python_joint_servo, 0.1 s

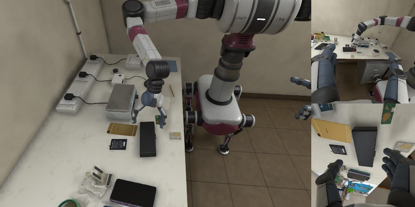R joints 92 75 75 105 -116 -60 -61, 543 -468 98, 33 -14 -93, -14 97 -20, 101, tips 0 -62 145, 23 57 147, 0 57 147, -23 57 147. L joints 115 28 35 80 39 -72 -32, 558 49 305, -22 -97 -10, -97 21 12, 126, tips 0 76 145, 23 -74 147, 0 -74 147, -23 -74 147. Torso joints 203. Camera 1028 -404 701, -70 -5 -71, -7 100 1
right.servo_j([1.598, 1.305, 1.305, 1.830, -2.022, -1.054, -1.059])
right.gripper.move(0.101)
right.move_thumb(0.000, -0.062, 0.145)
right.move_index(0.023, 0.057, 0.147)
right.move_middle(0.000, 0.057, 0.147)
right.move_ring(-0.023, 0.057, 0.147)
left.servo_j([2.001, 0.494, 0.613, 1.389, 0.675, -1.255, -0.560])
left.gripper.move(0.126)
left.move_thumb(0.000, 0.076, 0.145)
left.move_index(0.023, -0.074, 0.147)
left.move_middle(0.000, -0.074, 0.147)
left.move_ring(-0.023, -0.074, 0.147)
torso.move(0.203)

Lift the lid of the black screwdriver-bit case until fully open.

right.servo_j([1.600, 1.219, 1.298, 1.665, -1.817, -1.104, -1.195])
right.gripper.move(0.090)
right.move_thumb(0.000, -0.056, 0.145)
right.move_index(0.023, 0.052, 0.146)
right.move_middle(0.000, 0.052, 0.146)
right.move_ring(-0.023, 0.052, 0.146)
left.servo_j([2.000, 0.494, 0.613, 1.388, 0.675, -1.256, -0.559])
